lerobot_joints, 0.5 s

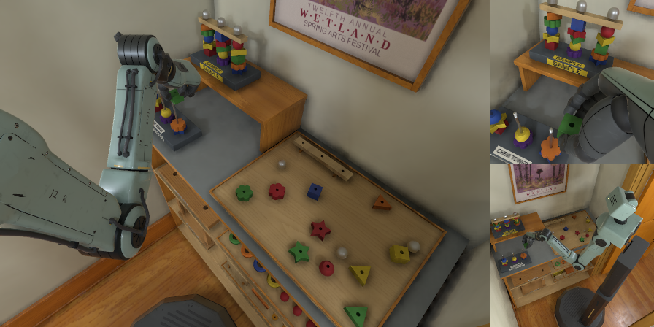R joints -17 7 122 -5 -88 47, 589 172 206, 12 42 -90, 92 -39 -6, 28, tips 20 34 148, 31 82 150, 8 81 150, -13 51 67. Torso joints 833. Base. Camera 55 -283 678, 59 25 -76, 39 -92 0
{"j1.pos": -16.7, "j2.pos": 7.0, "j3.pos": 121.7, "j4.pos": -5.1, "j5.pos": -88.0, "j6.pos": 47.1, "grip.pos": 25, "thumb_x.pos": 19.8, "thumb_y.pos": 33.9, "thumb_z.pos": 148.1, "index_x.pos": 30.6, "index_y.pos": 81.6, "index_z.pos": 149.7, "middle_x.pos": 8.4, "middle_y.pos": 81.3, "middle_z.pos": 149.8, "ring_x.pos": -13.4, "ring_y.pos": 51.4, "ring_z.pos": 66.9, "t1.pos": 832.7, "forward.pos": 0.0, "left.pos": 0.0, "turn_left.pos": 0.0}

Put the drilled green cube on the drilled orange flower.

{"j1.pos": -19.6, "j2.pos": 9.1, "j3.pos": 118.0, "j4.pos": -7.1, "j5.pos": -86.7, "j6.pos": 49.5, "grip.pos": 12, "thumb_x.pos": 21.5, "thumb_y.pos": 54.5, "thumb_z.pos": 141.6, "index_x.pos": 29.3, "index_y.pos": 70.5, "index_z.pos": 146.9, "middle_x.pos": 7.9, "middle_y.pos": 69.1, "middle_z.pos": 145.8, "ring_x.pos": -13.4, "ring_y.pos": 51.5, "ring_z.pos": 66.8, "t1.pos": 832.7, "forward.pos": 0.2, "left.pos": 0.0, "turn_left.pos": 0.0}
